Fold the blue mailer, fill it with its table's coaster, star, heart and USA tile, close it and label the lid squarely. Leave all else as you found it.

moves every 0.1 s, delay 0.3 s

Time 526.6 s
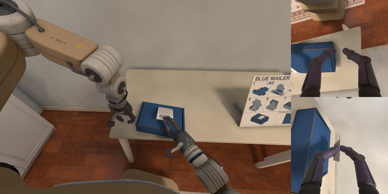C548 R523607311454513588503401516000t500494645i500506646e605602224 L477610313502600507403500523016t500516646i500484647e429518315

R496513517494499501500 L525506515505527492500
R496515518492499502500 L530507519506531491500
R497515514490499502500 L530506519507531491500
R498513508488499502500 L531506518507532490500
R499511503488499503500 L530506518507532490500e497510502
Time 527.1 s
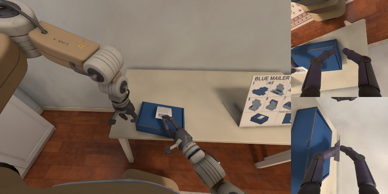C548 R522610315453516587504402520000t500494645i500506646e605602228 L483611316509599509409504541016t500516646i500484647e429520315

R500510500487500503500 L530507519507533490500e499510502
R500509500487500502500 L530507519507532490500e503510502
R500509499488500502500 L531507519507531490500
R499509499488500502500 L531506520507532490500
R499509499488499503500 L531506520507532490500
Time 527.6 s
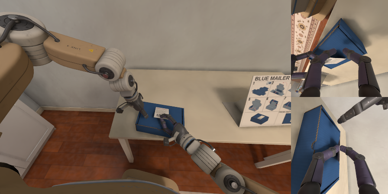C548 R522617319451531581509409540000t500494645i500506646e606599234 L500614327531595509449509586016t500516646i500484647e429526317

R500509500488499503500 L529506518506530491500
R501506500492500501500 L518504511504519494500
hold
L500500499501501499500
hold
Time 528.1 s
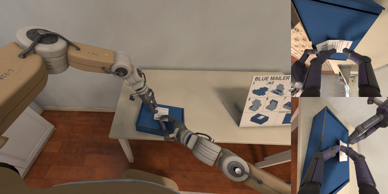C548 R521622319449546572513421560000t500494645i500506646e608595240 L517618337548588495506502600016t500516646i500484647e437533317

hold
R499501499
hold
hold
R498501498
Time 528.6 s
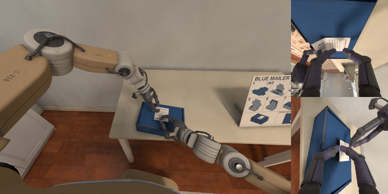C548 R522622319449548571513422562000t500494645i500506646e609595241 L518618338550587494512500599016t500516646i500484647e438533317

L498501499
hold
R498501499
L499500499
hold
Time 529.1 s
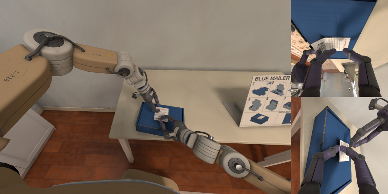C548 R521622319449548571513422562000t500494645i500506646e608595241 L518618338550587494512500599016t500516646i500484647e438533317

hold
L510511496
L518520494
R500501499 L515521495
L505516498
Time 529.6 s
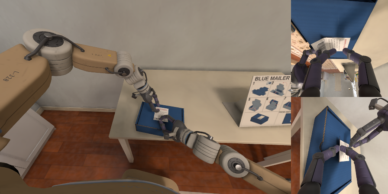C548 R521622319449548571513422562000t500494645i500506646e608595241 L518618338550587494512500599016t500516646i500484647e438533317

L499510499
L498508498500499500500
L498508498t500501501
hold
Rt500506497i500492497
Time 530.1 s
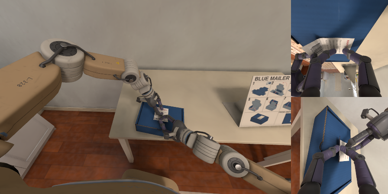C548 R521622319449548571513422562000t500494645i500506646e608595241 L523624337550586494512500599015t500516645i500484646e444539317

R499499499t500502499i500497499 Lt500502501
Rt500499500i500501500
R499498499t500497500i500503500
R499497498t500495500i500505500 Li500499501
Rt500491500i500507500 Lt500503502
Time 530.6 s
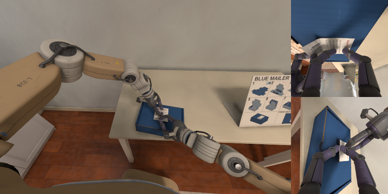C548 R521622320449548571513422562000t500494646i500507646e608595241 L523624337551586495511500599015t500516645i500484646e443539317

R498499496t500492499i500506500
R498499494t500494499 L498508498i500499502
R497499492
R497499491t500500499 Lt500504502
R497500489t500502499 Lt500505502
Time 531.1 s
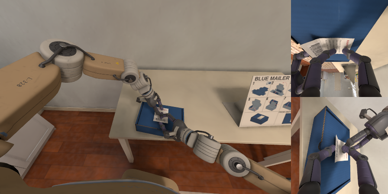C548 R522621319450548572513422562016t500482646i500514646e608595241 L523624337551586495511500599014t500515646i500484646e443539317

R496500489
R496500488t500503499 Lt500506502i500500501
R496499487t500503499 Lt500507502
R498498484t500503499e505499497 Li500501501
R507497482t500502500 Lt500509503
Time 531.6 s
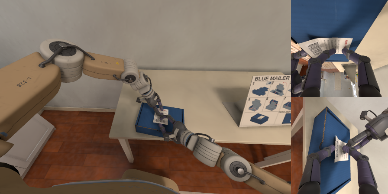C548 R521621317450548572513422561017t500481646i500515646e608595240 L523624337551586494512500599014t500514645i500483647e443539317

R515497484
R512498490 Lt500509503
R504500496
hold
Lt500510503i500499500
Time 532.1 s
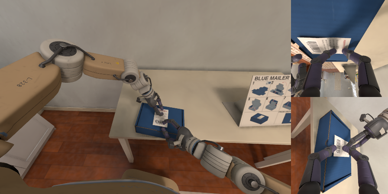C547 R524619310449548571513422562014t500484646i500515646e613594236 L524624337551586494511500599014t500515645i500484647e443539318

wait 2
R500502500 Lt500511504
hold
Lt500512504
hold
Lt500513504
hold
R499502496501500500500 L497504500t500514504
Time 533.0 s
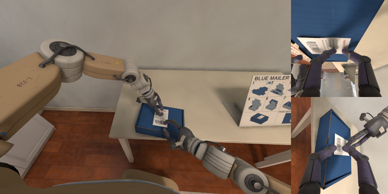C547 R525619310449548571513422562014t500484646i500515646e614594235 L524624337551586494511500599014t500515645i500484647e443539318

R501503490503500500500 L497496500
R502504485505500499500 L496493491t500513504
R502504483506500499500 L494495474t500502501e489488502
R502504482506500499500 L493500471t500492498
R503505483505500498500 L496505484t500490497
R503507485505500499500 L499509496t500492498
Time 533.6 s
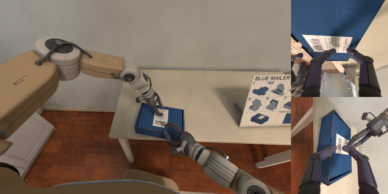C548 R526620305449545573512419558014t500484646i500515646e613595228 L522622334550586494511500599027t500528649i500484647e442537317

R503510487505500499500 L500510500t500496499
R503513489504500499500 L499504500
R503514492 L499496498
R503515496501500500500 L497493490
R502517498 L495494476
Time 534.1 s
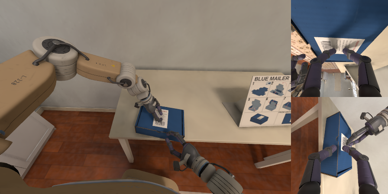C548 R528623297450540577510414551014t500484646i500515646e613598217 L522625329550586495511500599016t500516646i500484647e440538318

R502517499 L494500474
R501516499 L496506486
R502516500 L499509497
R502517500 L499510500
R502514499 L499508500
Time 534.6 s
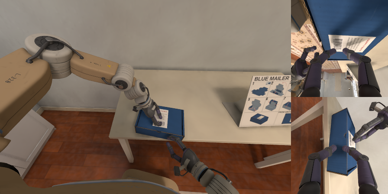C548 R529631296450538578510413549014t500484646i500515646e613598214 L520623321550586495511500599016t500516646i500484647e437536318

hold
hold
Lt500502501
Li500501500
L498496498
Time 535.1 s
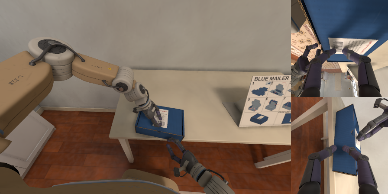C548 R530637296450538577510414549014t500484646i500515646e612598214 L520625322550586495511499599015t500515645i500484647e437538318

L498480498t500503501i500501499
R500501503 L490471501t500501500
R500501508e502500510 L473477504
R500500513e502501513 L460486507t500499500e464483496
R501500514e501500512 L456489508t500499500i500499501
R502500514e500499512 L457488508
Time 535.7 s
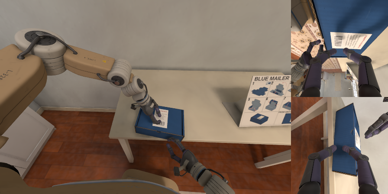C548 R530637297450538577510414549014t500484646i500515646e612598214 L516617322550586495511500599016t500518646i500485646e434533318

R502501514e500499512 L457489507
R502501515i500502501e499499512 L457490508
R502501515500501500500e499499512 L456489508
R501501511 L467492506
Ri500502501 L484497501
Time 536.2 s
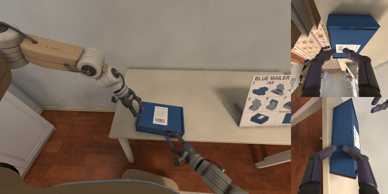C548 R532637305450539577510414549013t500484646i500514646e613598219 L494609326550586495511500599016t500517646i500484647e413526314

hold
hold
hold
hold
hold
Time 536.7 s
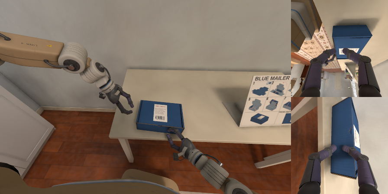C548 R532637309451539578510414549015t500484646i500515647e612598223 L483607328550586494511500599016t500517646i500484647e402524309

L501501500
hold
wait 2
Re498502497
Re493506488
Ri500501500e488509482
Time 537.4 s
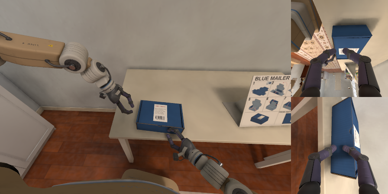C548 R532637309451539578510414549015t500484646i500516647e612598222 L483607328550586494511500599016t500517646i500484647e402524309

Re485510480
Re483511480
Ri500499500e482510481
R499501495t500492500i500507500e482508480 L499500498t500507500i500494500
R496500478t500481500i500520499e489503473 L497498497t500519500i500482500
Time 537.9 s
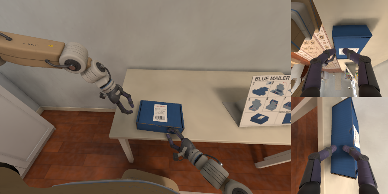C548 R532637309450539578510414549015t500484646i500516647e607602215 L483607328550586494511500599016t500517646i500484647e402524309

R495497462t500482500i500519500 L494497495t500518500i500482500
R501486461 L493496494
R508475467i500505500 L494496494
R515468475 L494497495
R518464480 L494497496
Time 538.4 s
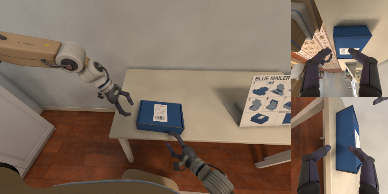C548 R531635298450539578510414550050t500466646i500533647e601604201 L481605327550586494511500599049t500534646i500468647e401523308

R518463482 L493497495
R516467484e517480485 L494497495
R510480490501500500500e505489486 L496498496
R504493496e500497494
hold
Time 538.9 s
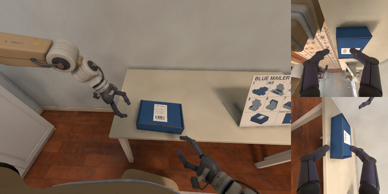C548 R539616286450539578510414550054t500464646i500535647e613593191 L478603325550586494511500599054t500536646i500465647e397522306

hold
hold
hold
hold
hold
hold
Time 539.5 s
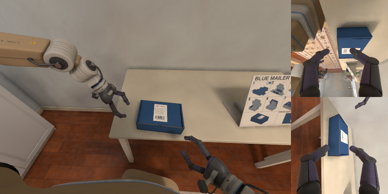C548 R541612285451538578510413549054t500464646i500535647e614590187 L477603325550586494511500599054t500536646i500465647e396522305

Re499500499
hold
hold
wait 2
R500501499
hold
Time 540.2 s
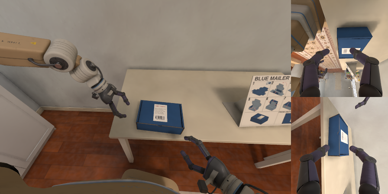C548 R541613285451538578510413549054t500464646i500535647e613591187 L477603325550586494511500599054t500536646i500465647e396522306

hold
hold
hold
hold
hold
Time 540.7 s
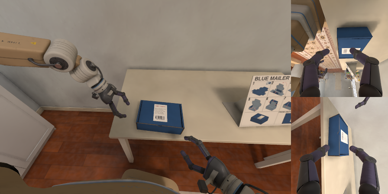C548 R541613285451538578510413549054t500464646i500535647e613591187 L477603325550586494511500599054t500536646i500465647e396522306

done
